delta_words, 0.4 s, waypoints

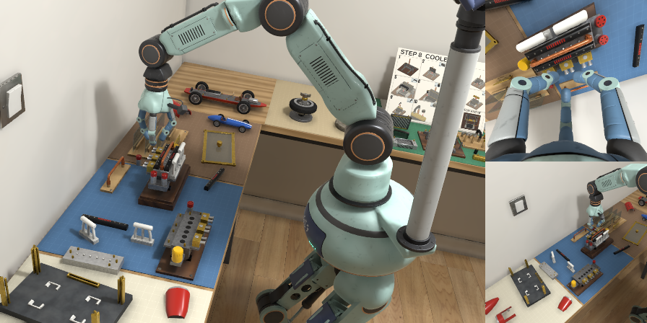R -156 690 1199, 2 100 -3, -87 0 -49, 26, tips 0 -21 146, 18 10 146, -18 10 146. Base. Camera 851, 7 52 85, 99 -14 0

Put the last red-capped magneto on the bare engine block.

R left 51 down 14 away 83 tipaway 2 cw 7 tipleft 1t500500500i500500500m499500500 B500500500
